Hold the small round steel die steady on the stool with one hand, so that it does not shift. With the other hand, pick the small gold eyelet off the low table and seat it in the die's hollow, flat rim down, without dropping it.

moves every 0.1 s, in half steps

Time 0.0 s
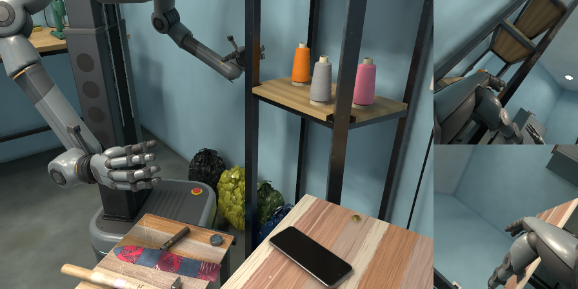C527 R462584406597484519517485403096t517487622i529606624m506607625r482607621e384523453 L515568545448494415421541545096t517513622i529394624m506393625r482393621e446549620

hold
Lm500502500
Lm500519499r501511502
Lm500544486r504542495
Li500501500m500556464r505564468
Lm500544457r504554450
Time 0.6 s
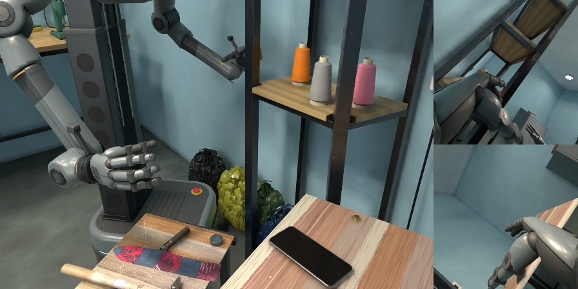C527 R462584406597484519517485403096t517487622i529606624m506607625r482607621e384523453 L515568545448494415421541545076t517513622i529395624m506445602r487447606e446549620

Lm500521467r501527455
hold
Lm500502493r500501492
Lm500500495r500500495
Rm500498500 Lr500499496
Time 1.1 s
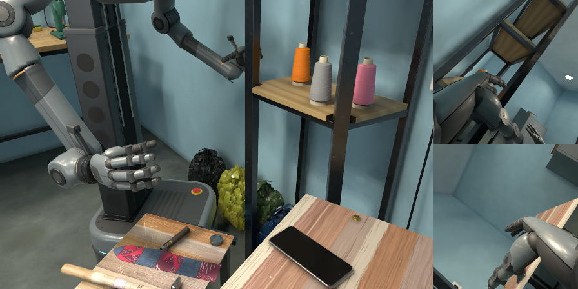C527 R462584406597484519517485403096t517487622i529606624m506607625r482607621e384523453 L515568545448494415421541545070t517513622i529395624m506457577r487461570e446549620

Rm500481499r501490501 Lr500499497
Rm500456486r504458495
Ri500499500m500444464r505436468
Rm500456457r504446448
Rm500479467r501474452
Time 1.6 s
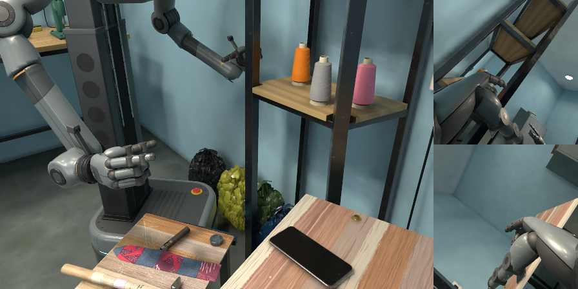C527 R462584406597484519517485403072t517487622i529605624m506546587r487541583e384523453 L515568545448494415421541545070t517513622i529395624m506456575r487460567e446549620

Rr500495474
Rm500498493r500500492
Ri500499501m500500495r500500497 Li500501501
R507494499499500502500t500506502i499489502 L490504498t500494502i499511502
R518486499498498508500t500511502i498483500 L474512495499500502500t500489502i498517502
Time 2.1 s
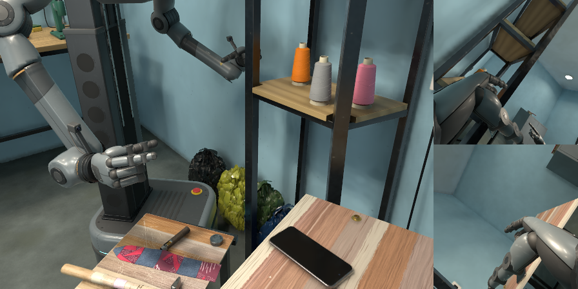C527 R463583406597485519517485403066t517489623i528599625m506544575r487540567e384522453 L514568545448494415421541545065t517511623i528401625m506456575r487460567e446549620

R536472499498496514500t500512502i499486499 L451520486500500504500t500488502i499514501
R554458498495494520500t500511500i499490493 L430524481501500507500t500488500i499510499
R565450497495492526500t500510495i499490487 L416526472500498509500t500490499i499509499
R572448498494490528500t500509491i499489486 L410526465498496510500t500491500i499510500
R573446498494490528500t500511485i499490490 L414522456499492511500t500489500i500505500e429486472
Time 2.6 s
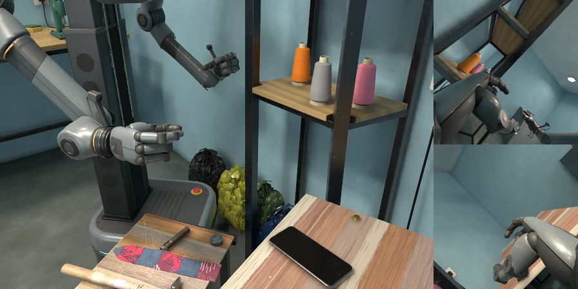C527 R479572405596507526527485405037t517508618i527577611m506544575r487540567e378511449 L493575538451489413417535543039t517493624i527419625m506456575r487460567e432546618

R575448499494492528500t500511487i499490496 L425516444501490512500t500495500i500504500e429482463
R575448499494492528500t500511492i499493499 L442510429505486513500i500502500e442484463
R576448497494492528500t500511497i499495500 L466508421506484516500t500498500e463488479
R576450497493492530500t500505500 L489506418510486518500e490498493
R579448501493492530500t500502499i499494498m500500499r500500499 L508502416513490519500t500497500e508504497
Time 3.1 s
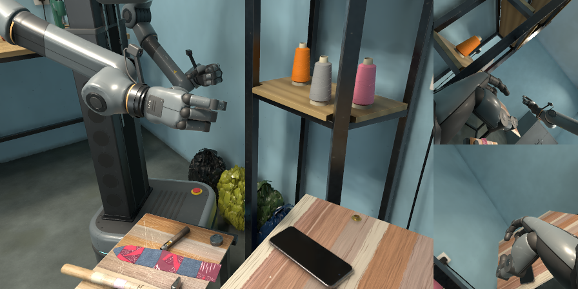C527 R500559404589533532537489408018t517522608i526569609m506544575r487540567e377509449 L484577518464488407408520533032t517488624i526422625m506456575r487460567e420543611

R576450502494490528500t500498500i500498500m500499500r500500501e540612562 L519500416517494521500i500504500e517510492
R574452501493490530500t500502499r500500501e562602537 L525498417519496522500t500494499i499508499m500500498r500500498e527514493
R576456497493492530500t500504500m500500501r500500501 L529496418521498521500t500499500i500501500m500501500r500500499e537518495
R578458498493494530500t501505499i500496499m500500499r500500499 L528494420521500521500i500497500m500500501r500500501e545520494
R579458501493494530500t501509497i499490496m500500497r500500497 L527490422521500521500m500500501r500500501
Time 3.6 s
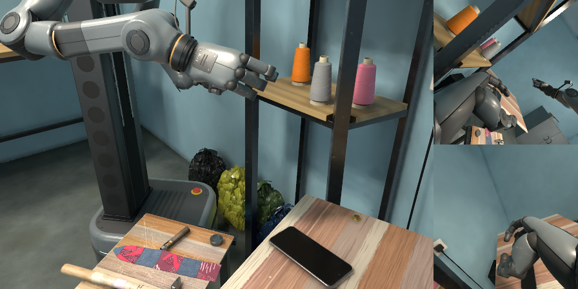C527 R520547405574556537547495412012t518525607i526565608m506544575r487540567e392531454 L490577495467498406406496533028t517485624i526424625m506456575r487460567e428547609

R581456502494492528500t500501500i500499500m500501500r500500499 L526484424522498519500
R582458503496492529500i500504501m500500501 L525476426525494513500
R582462503495492531500 L524470428527492508500
R582462504493492530500r500500501 L520462428526490501500
R583462505494492528500 L514460432527490493500e624508484
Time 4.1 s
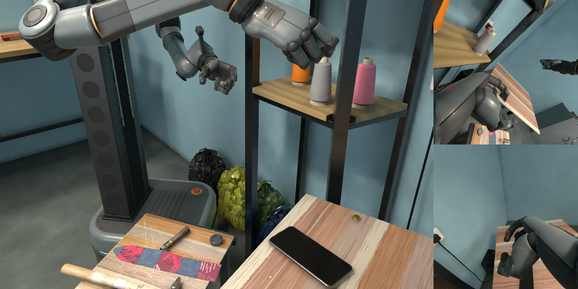C527 R542537406553575539554505416013t517526607i526567609m506544575r487540566e416527433 L497569474472516405405482525029t517485624i526423625m506456575r487460567e450552608

R582464504495492526500 L502464437528494487500e626500474
R579466505493492525500 L491474443530500483500e619492462
R566472506494494522500 L485484456527504484500e593488461
R547480504495496515500 L484492473521504488500e559488472
R525488503498498508500 L488496488512504492500
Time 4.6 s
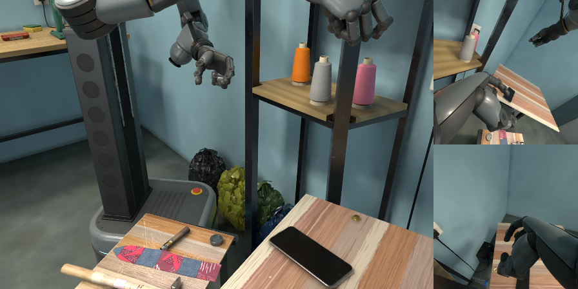C527 R559531407535586538558512419013t517526607i526567609m506544575r487540567e440515422 L494565463475540412403489522029t517485624i526423625m506456575r487460567e476551599

R508494502
R499498502500500500500
hold
hold
hold
R500502500 L500504500
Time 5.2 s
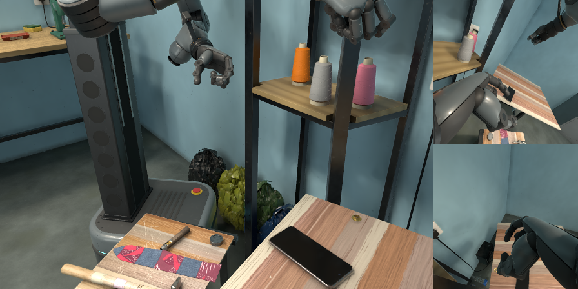C527 R559531407535586538557513419013t517526607i526567609m506544575r487540567e442514422 L494565462475541412403490523029t517485624i526423625m506456575r487460567e477550599

R500508500e499506497 L500508500e498510499
R500516500e499514497 L500516500e498520499
R500524500e501524498 L500524500e500528500
R502532501e500532500 L500532500e500532500
R500540500e500540500 L500540500e500538500
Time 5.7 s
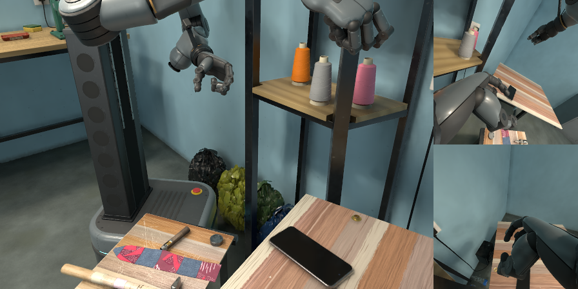C527 R559536407535586538557512419013t517526607i526567609m506544575r487540567e442519422 L494570462475541412403490523029t517485624i526423625m506456575r487460567e477556599

R500546500e499544502 L500546500e498542499
R500554500e499546502 L500552500e494544499
R500548500e499544502 L500548500e496542500
R499540502e500542500 L500540500e500540500
R499538502e500540500 L500538500e502540501
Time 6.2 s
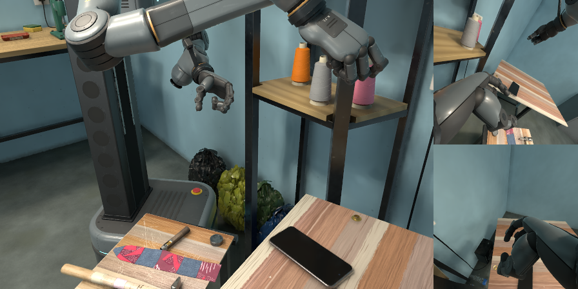C527 R559548407535586538557512419013t517526607i526567609m506544575r487540567e441531422 L494583462475541412403490523029t517485624i526423625m506456575r487460567e476567598

R500540500e500540500 L500540500e500542500
R500542500e500542500 L500542500e500542500
R500540500e500540500 L500540500e502542501
R500540500e500542500 L500540500e500542500
R500542500e500542500 L499544502e500542500
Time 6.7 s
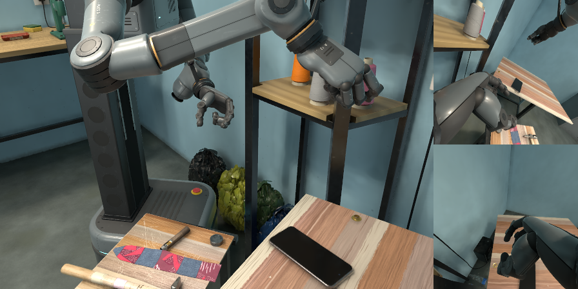C527 R559560407535586538557512419013t517526607i526567609m506544575r487540567e441542422 L494594462475541412403490523029t517485624i526423625m506456575r487460567e476578598

R500542500e500542500 L499542502e500542500
R500540500e500540500 L500538500e500542500
R500540500e500542500 L500540500e500542500
R499540502e500542500 L500542500e500542500
R499544502e500542500 L500544500e500542500
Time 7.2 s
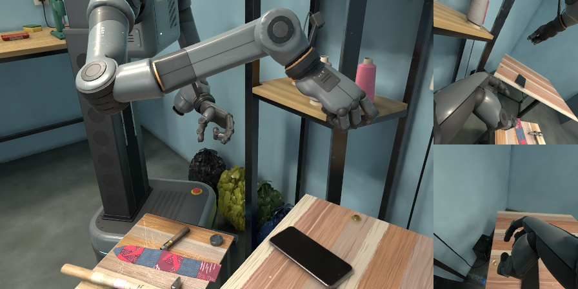C527 R559571407535586538557512419013t517526607i526567609m506544575r487540567e441554422 L494606462475541412403490523029t517485624i526423625m506456575r487460567e476590599

R500542500e500542500 L500540500e500542500
R500542500e500542500 L500542500e500542500
R500538500e500542500 L500540500e502542501
R500540500e500542500 L500540500e502542501
R500540500e500542500 L500540500e500542500
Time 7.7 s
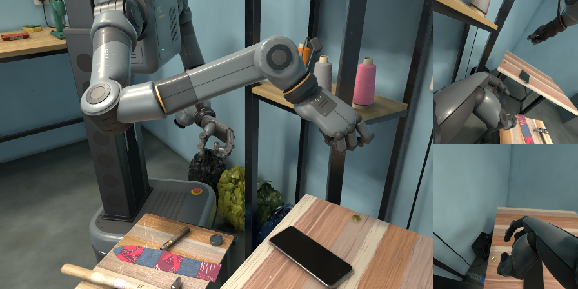C527 R559582407535586538557512419013t517526607i526567609m506544575r487540567e441565422 L494617462475541412403490523029t517485624i526423625m506456575r487460567e476601598

R500542500e500542500 L500542500e500542500
R500542500e500542500 L500544500e500542500
R500544500e500542500 L500544500e500542500
R500542500e500542500 L500540500e500542500
R500540500e500542500 L500540500e500542500
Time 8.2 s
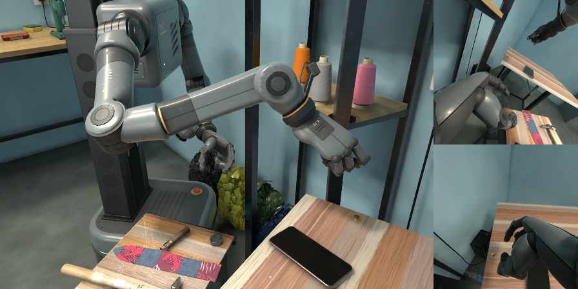C527 R559594407535586538557512419013t517526607i526567609m506544575r487540567e441576422 L494628462475541412403490523029t517485624i526423625m506456575r487460567e476612598

R499540502e500542500 L499540502e500542500
R499540502e500542500 L499540502e500542500
R500536500e501540498 L500538500e503542499
R500530500e502536496 L500530500e507540499
R500520500e501526498 L500520500e506528501
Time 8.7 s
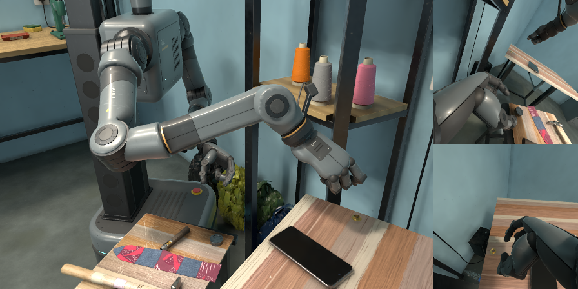C527 R559604407535586538557512419013t517526607i526567609m506544575r487540567e442587422 L494638462475541412403490523029t517485624i526423625m506456575r487460567e477624598

R500512500e500514500 L500512500e502514501
Re500504500 Le498504499
hold
hold
R500502500 L500504500
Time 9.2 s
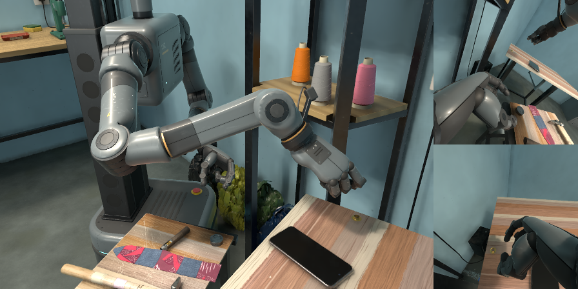C527 R559605407535586538557512419013t517526607i526567609m506544575r487540567e442589422 L494640462475541412403490523029t517485624i526423625m506456575r487460567e477626598

R500514500e500514500 L499514502e500512500
R499528502e500530500 L499528502e502528501
R500538500e500540500 L500538500e502538501
R500532500e500534500 L501532498e500534500
R500518500e500520500 L500518500e500520500
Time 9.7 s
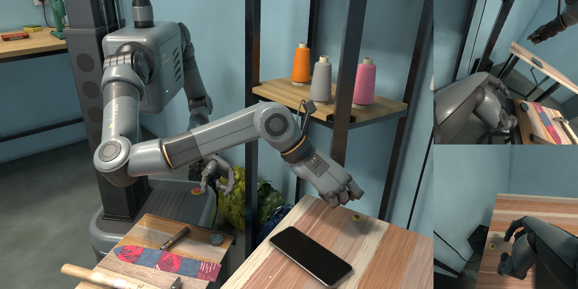C527 R559612407535586538557513419013t517526607i526567609m506544575r487540567e442596422 L494647462475541412403490523029t517485624i526423625m506456575r487460567e477632598

hold
hold
hold
hold
R505504502 L500502487505504498500
R515508507 L501504470511508496500
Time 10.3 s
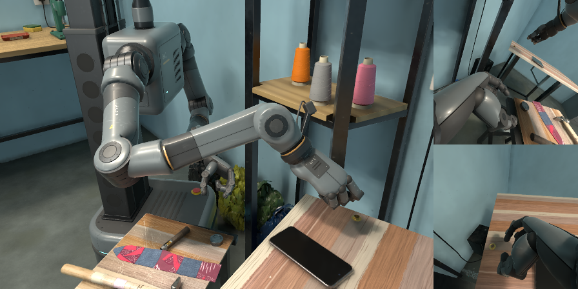C527 R559613407535586538557512419013t517526607i526567609m506544575r487540567e442597422 L494648461474542413403490524029t517485624i526423625m506456575r487460567e478633597

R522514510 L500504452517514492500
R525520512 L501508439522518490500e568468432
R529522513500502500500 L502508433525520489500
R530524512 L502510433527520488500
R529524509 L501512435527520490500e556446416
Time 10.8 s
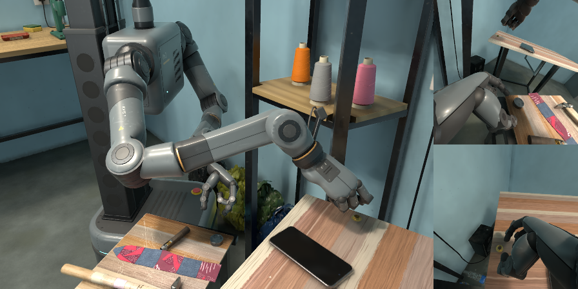C527 R567618410535586538557513419013t517526607i526567609m506544575r487540567e448599424 L494650446466560428407492537029t517485624i526423625m506456575r487460567e493624579

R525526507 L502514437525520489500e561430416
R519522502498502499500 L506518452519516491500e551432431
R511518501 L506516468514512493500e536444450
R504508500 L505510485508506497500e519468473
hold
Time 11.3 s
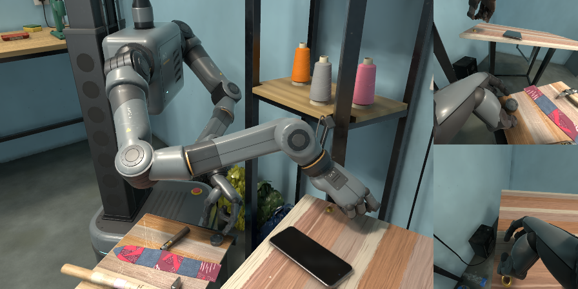C527 R571623411535586537556512418013t517526607i526567609m506544575r487540567e452600425 L495654435462573443412491547029t517485624i526423625m506456575r487460567e504610563

hold
hold
hold
R487496509
R470494522
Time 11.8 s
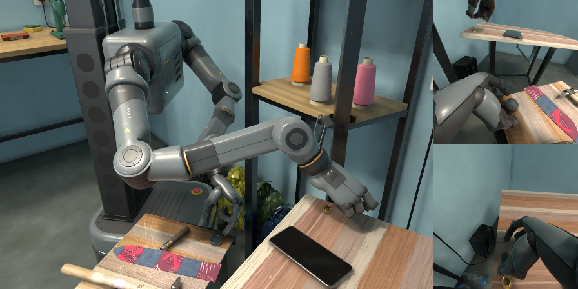C527 R569623412535586537556512418013t517526607i526567609m506544575r487540567e451601425 L495654435462573443412491547029t517485624i526423625m506456575r487460567e504610563

R450492532
R440492539
R449502534
R468510523
R484510510
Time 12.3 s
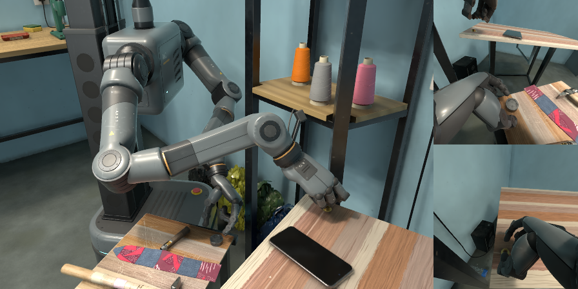C527 R557623420536586536556512418013t517526607i526567609m506544575r487540567e438603425 L495654435462573443412491547029t517485624i526423625m506456575r487460567e504610563

hold
hold
hold
Le508490497
Le521474492
Le529462489
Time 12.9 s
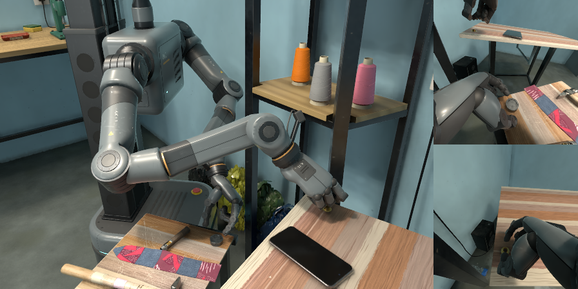C527 R557623420535586537556512418013t517526607i526567609m506544575r487540567e438603425 L495654435462573443412491547029t517485624i526423625m506456575r487460567e506607562

L502500501e530456487
R500502500 L502502501e526458486
R500506500 L501504498e516470485
R498508499 L502506495e506482487
R497510501 L502506492e497492488
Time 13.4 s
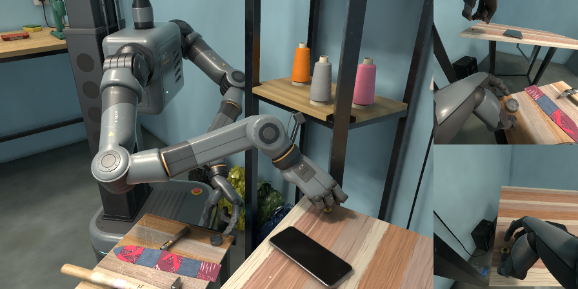C527 R557624420535586537556512418013t517526607i526567609m506544575r487540567e437603426 L495655434462573443412491547029t517485624i526423625m506456575r487460567e511599559

R497510501 L502508492e493498490
R497512501 L502508492
R499512497 L502506495
R502510496 L502506495
R503506497 L502508495
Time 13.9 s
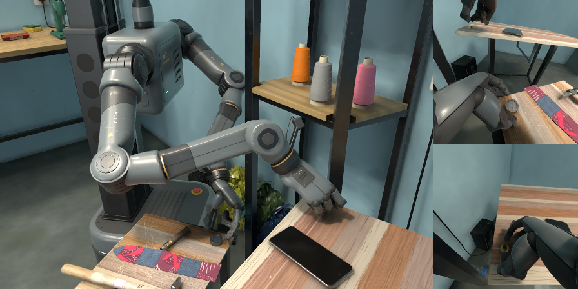C527 R557627419535586537556512418013t517526607i526567609m506544575r487540567e437604426 L495657432462573443412491547029t517485624i526423625m506456575r487460567e510599557

L502510496
R500500500 L503508497
L503508497
L502510495
L501510494
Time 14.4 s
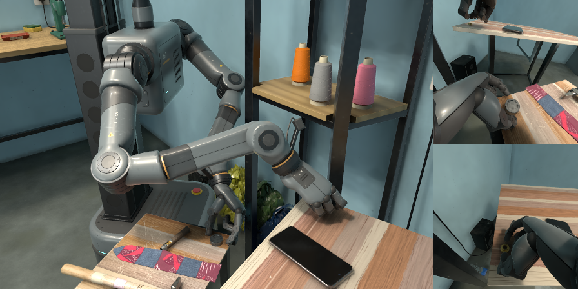C527 R557628419535586537556512418013t517526607i526567609m506544575r487540567e437604426 L496660431462573443412491547029t517485624i526423625m506456575r487460567e508600556

L502508496
L499500502t499499500
L499498502
Lt498499500
hold
hold
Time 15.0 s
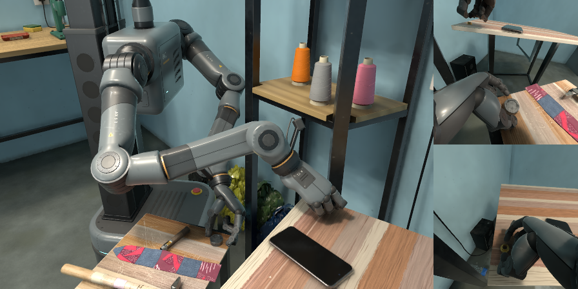C527 R557628419535586537556512418013t517526607i526567609m506544575r487540567e437604426 L496660431461573443412491547029t517485624i526422625m506456575r487460567e507600556

hold
Lt500496500i500503500
R503504497 L499500502t500495500i500505500
R506506496 L497498501t500495500
R507508494 Lt500495500i500505500
R507506494 Lt500496500i500505500
R504508495 Lt500496500i500505500
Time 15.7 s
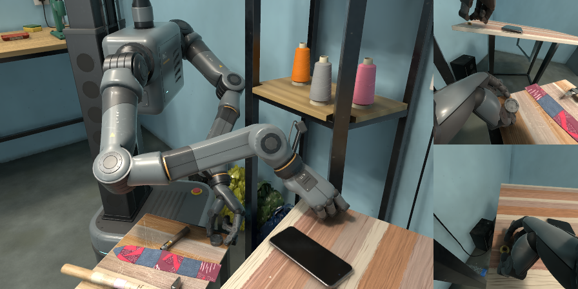C527 R558629418535586537556512418013t517526607i526567609m506544575r487540567e438605426 L496660431462573443412491547020t517479624i526429625m506456575r487460567e508600556

R503508497 Lt500496500i500505500
R503508497 Lt500495500i500505500
R503508497 Lt500497499i500503499r500500499
R503508499 Lt500495499i500505499m500500497r500500497
R503508499
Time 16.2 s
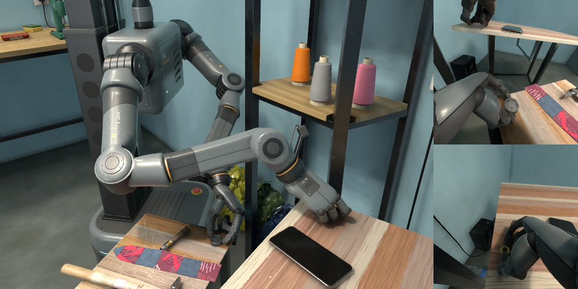C527 R559631417535586537556512418013t517526607i526567609m506544575r487540567e439605427 L496659431462573443412491547017t517478624i525432625m506456575r487460566e508600556

R503508497 Lt500492499i499507499m500500497r500500497
R500500500 Lm500500497r500500497
hold
Lt501493499m500500497r500500497
hold
Lm500500497r500499498
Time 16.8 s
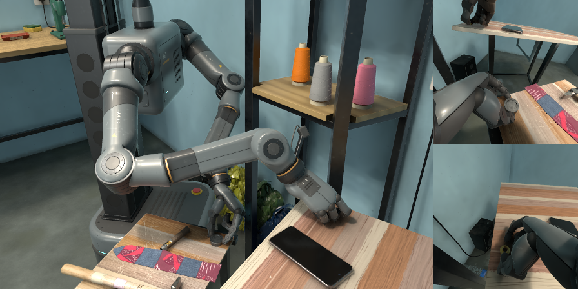C527 R559632417535586537556512418013t517526607i526567609m506544575r487540567e439605427 L496659431461573443412491547016t517477624i525432625m506456569r487460561e508600556

hold
Rt500501500i500499500
R500498500t500505500i500495500
R500496500
Ri500495500
Ri500495500
Rt500501500i500495500
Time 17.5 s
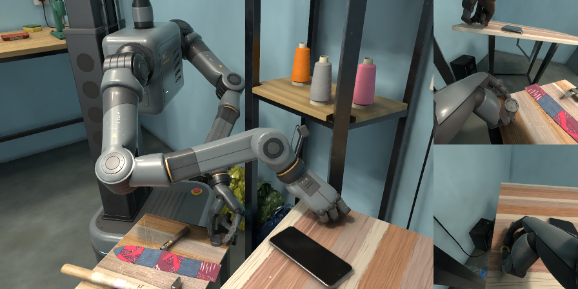C527 R559631417535586537556512418005t517531607i525561609m506544575r487540567e439605427 L496659431461573443412491547016t517477624i525432625m506456567r487459560e508600556

Rt500501500i500495500
Rt500502500i500495500
Rt500503500i500495500
Rt500504500i500495500
Rt500501499i500499499
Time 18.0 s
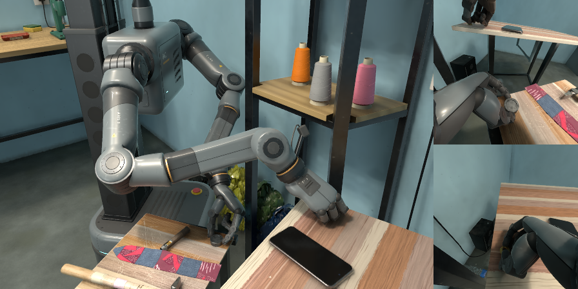C527 R559631417535586537556512418001t517532608i525555610m506544575r487540567e439605427 L496659431462573443412491547016t517477624i525432625m506456567r487459560e508600556

Rt501503498i500498497m500500497r500500498 L500502500
Rr500500497
R498500499t501504499i500495498m500500497
Rt500504499m500500497r500500497
hold
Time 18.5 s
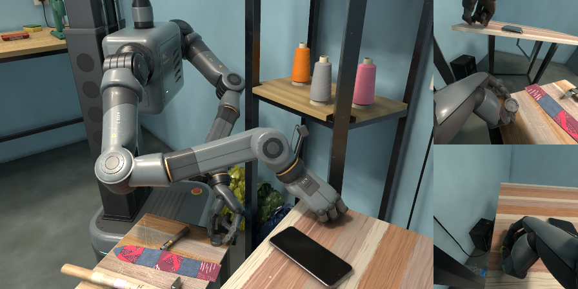C527 R559631417535586537556512418001t517532608i525555609m506544571r487540564e439605427 L496659431461573443412491547016t517477624i525432625m506456567r487459560e508600556

Ri500496498m500500497r500500497
Ri500497498r500501498
R500492500
R497482501t501504499
R481466498500498500500
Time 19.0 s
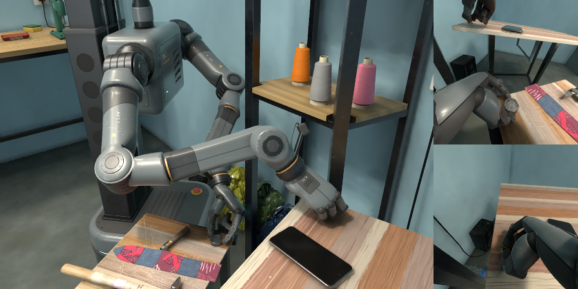C527 R559629417535586537556512418000t517532608i525555609m506544568r487541561e439605427 L496659431461573443412491547016t517477624i525432625m506456567r487459560e508600556

R460456495
R434460494500496500500
R413476493
R399492491500496500500
R394502491500496500500
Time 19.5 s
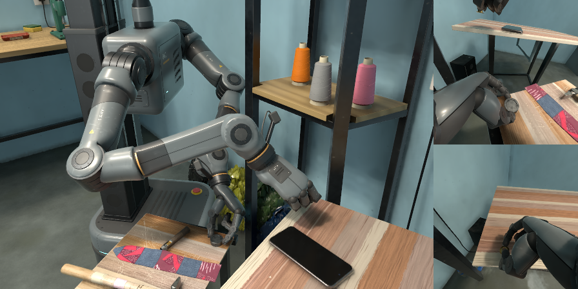C527 R543621415535586537558511419000t517532608i525555609m506544568r487541561e421602426 L496659431461573443412491547016t517477624i525432625m506456567r487459560e508600556

R393514493502496501500
R394522496501496503500i500496498
R397534499499496502500
R399544504500496500500m500500499r500500499e404496561
R404552509502496501500
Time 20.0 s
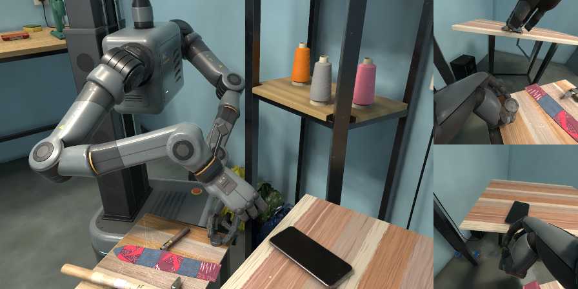C527 R512628415534586538561511421000t517532608i525555610m506544568r487541561e394602439 L496659431461573443412491547016t517477624i525432625m506456567r487459560e508600556

R407558510502496501500
R416562514500496500500
R421564519500496500500m500500501r500500501
R436566525501496503500
R454562529501496503500
